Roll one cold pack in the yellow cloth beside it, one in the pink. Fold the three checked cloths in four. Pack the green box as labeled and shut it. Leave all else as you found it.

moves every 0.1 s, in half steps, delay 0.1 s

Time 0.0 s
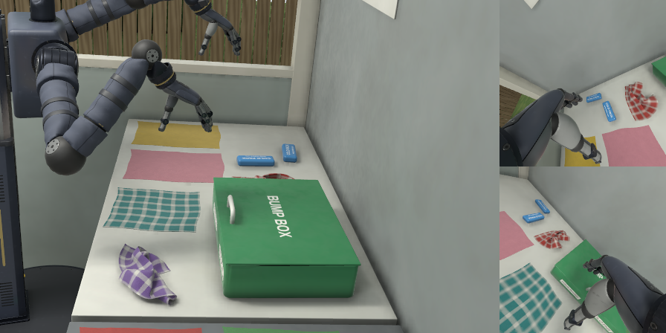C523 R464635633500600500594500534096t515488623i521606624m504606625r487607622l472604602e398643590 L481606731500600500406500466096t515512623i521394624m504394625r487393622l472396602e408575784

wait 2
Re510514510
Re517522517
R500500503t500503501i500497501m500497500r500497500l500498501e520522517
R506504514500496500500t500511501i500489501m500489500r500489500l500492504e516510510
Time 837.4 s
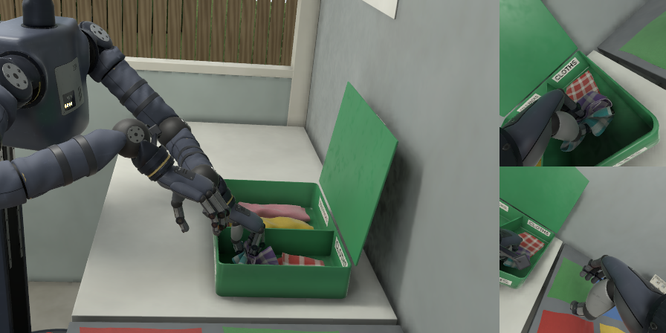C523 R484643517518598499598482492051t515514624i521580625m504580625r487580622l473582609e386615474 L511693570506600500400506498003t516467626i522448626m503449626r487451622l472451610e456646647

L493516499500500508500e507492499
L494510500499500507500e506492500
L497506500e503496500
hold
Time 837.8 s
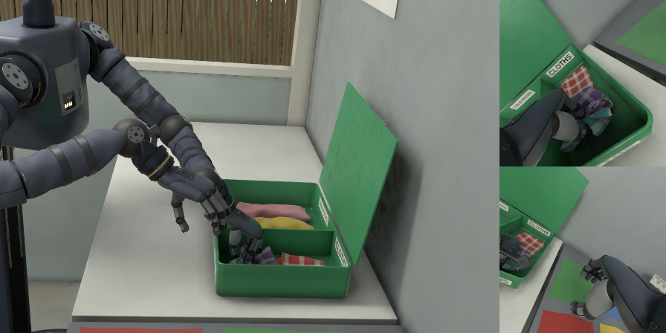C523 R484643517518598499598482492051t515514624i521580625m504580625r487580622l473582609e386615474 L509696570499600500400499498003t516467626i522448626m503449626r487451622l472451610e458644647

hold
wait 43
L499502501501500501500t501477492i498512495m501505497r500500499l500499500
Lt500487495i499502498m501497498r500493500l499493501
L497502500t500502498i499488500m501486500r500484500l499482500
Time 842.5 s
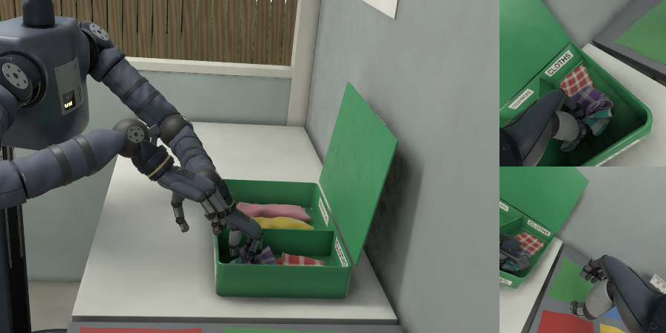C523 R484643517518598499598482492051t515514624i521580625m504580625r487580622l473582609e386615474 L509696570498600500400498498003t516467626i522448626m503449626r487451622l472451610e458644647

Lt499509498i499483500m501484499r500482501l499478500
L497500500t500512499i499483499m501484500r501488499l500487499
L497500500i500490499m500492500r501491499l501492499
L496500501499500501500t500504500i500497499
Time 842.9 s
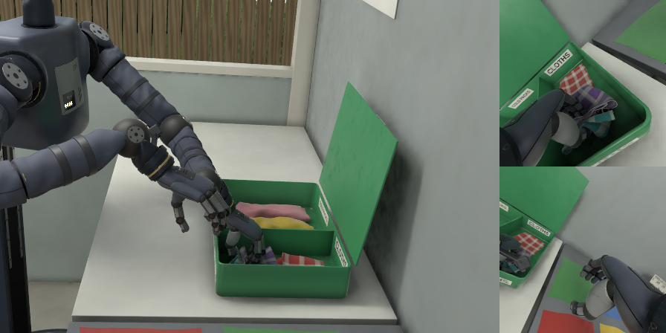C523 R484643517518598499598482492051t515514624i521580625m504580625r487580622l473582609e386615474 L508696570498600500400498498025t515473624i521433626m504433625r487434623l471430610e458644647

L496500501t500500501r500497500
L497500500
L497500500501500501500
L496500499
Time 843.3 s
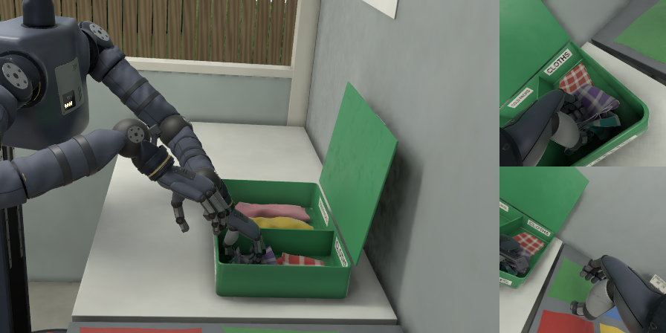C523 R484643517518598499598482492051t515514624i521580625m504580625r487580622l473582609e386615474 L507696570497600500400497498032t515477625i521430625m504430625r488429622l472428609e458645647

hold
L497498500
L499496501
L499492501499500501500
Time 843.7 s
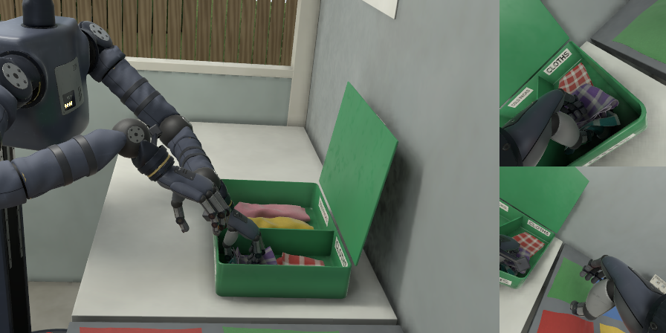C523 R484643517518598499598482492051t515514624i521580625m504580625r487580622l473582609e386615474 L507696570497600500400497498032t515476625i521430625m504430625r488430622l472428609e457645647

L499488501500500503500
L499486499500500503500
L499484499
L497480500
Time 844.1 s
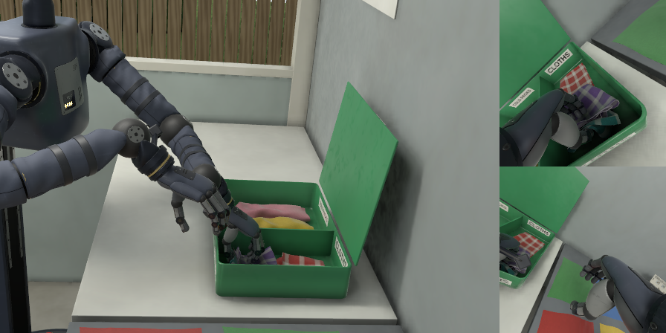C523 R484643517518598499598482492051t515514624i521580625m504580625r487580622l473582609e386615474 L506694570495600500400495498032t515476625i521430625m504430625r488430622l472428609e458644647

L499478501
L500476500
L500474500
L500472500
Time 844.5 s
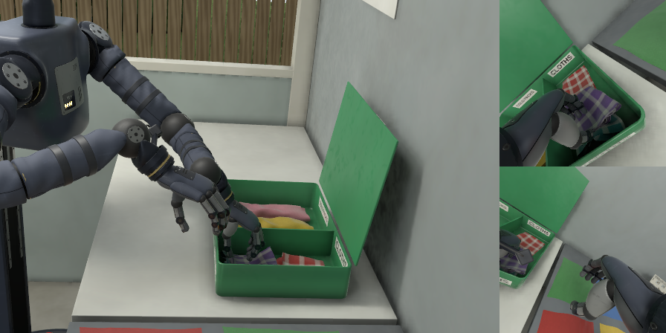C523 R484643517518598499598482492051t515514624i521580625m504580625r487580622l473582609e386615474 L506690570495600500400495498032t515476625i521430625m504430625r488430622l472428609e459643648

L500470500
L500466503500500497500
L500462503500500494500e511486506
L501456504500500492500e514482506
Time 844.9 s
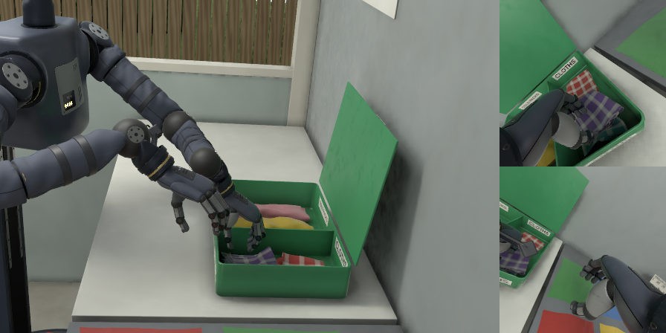C523 R484643517518598499598482492051t515514624i521580625m504580625r487580622l473582609e386615474 L506682570496600500400496498032t515476625i521430625m504430625r488430622l472428609e461640648

L503450503500500492500
L503450503500500492500
L503452503501500493500
L503462506500500494500
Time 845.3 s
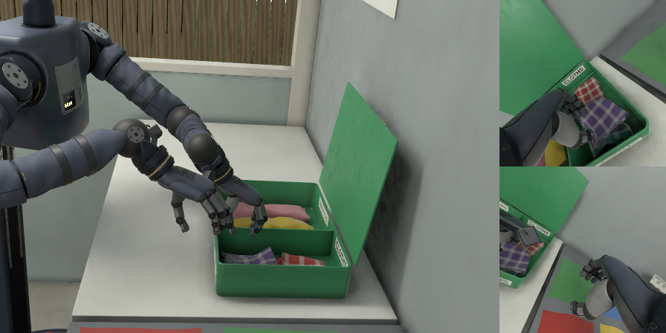C523 R484643517518598499598482492051t515514624i521580625m504580625r487580622l473582609e386615474 L507673571502600500400502498032t515476625i521430625m504430625r488430622l472428609e463638649

L501472504
L501484501500500497500
L500494500501500499500
hold
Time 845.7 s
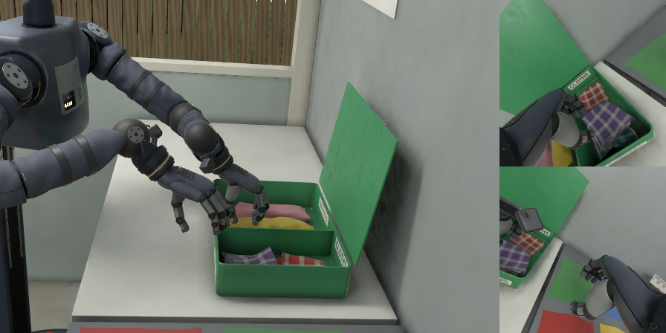C523 R484643517518598499598482492051t515514624i521580625m504580625r487580622l473582609e386615474 L507667571505600500400505498032t515476625i521430625m504430625r488430622l472428609e464636649

hold
hold
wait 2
L499502501
hold
